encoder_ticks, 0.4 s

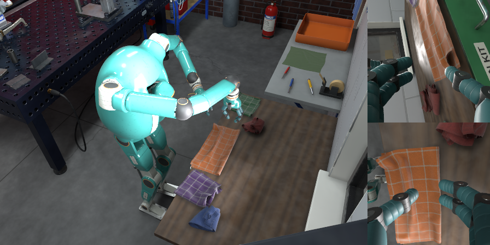R joints 95 13 -75 65 86 -83 71, 482 109 931, 5 6 -100, 100 -2 5, 27, tips 0 -23 146, 12 22 147, -12 22 147. L joints -12 64 -27 133 9 -8 27, 322 178 865, 68 -64 -34, -20 28 -94, 44, tips 0 31 146, 12 -30 147, -12 -30 147. Torso joints 486. Base. Camera 800 -1060 2078, -33 63 -70, 91 42 -4
3133,2195,1195,2783,3030,1105,2861,27,0,-23,146,12,22,147,-12,22,147,1909,2778,1736,3564,2152,1954,2360,44,0,31,146,12,-30,147,-12,-30,147,486,0,0,2048

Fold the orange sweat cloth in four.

3186,2026,1207,2480,3057,1058,2742,28,0,-22,146,12,21,147,-12,22,147,1886,2723,1764,3580,2154,1911,2376,46,0,32,146,12,-30,147,-12,-30,147,486,0,0,2048
